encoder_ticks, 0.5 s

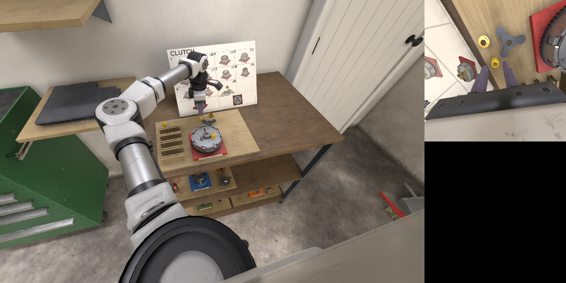R joints -22 95 94 71 84 88 53, 848 -149 66, -1 0 -100, -98 21 1, 32. Torso joints 655. Camera 243 -22 582, 61 -18 -77, -29 -96 0
1803,3125,3122,2854,3002,3046,2654,32,655

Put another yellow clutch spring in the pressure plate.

1801,3115,3130,2859,3011,3033,2652,32,655
